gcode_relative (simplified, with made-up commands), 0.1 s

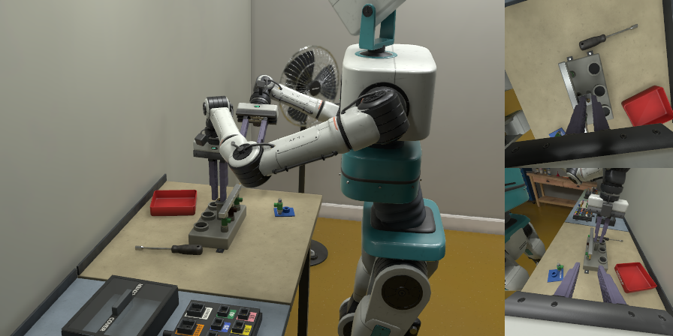R 432 -239 950, 3 82 -57, 100 -4 0, 44. L 476 -21 884, 0 0 -100, 99 -14 0, 14. Base. Camera 91 1486 1588, 17 -91 -37, -98 -19 0

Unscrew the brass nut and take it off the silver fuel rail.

T2 G91 G1 X0.0 Y0.0 Z0.0 A0.0 B0.0 C-11.1 S14.0
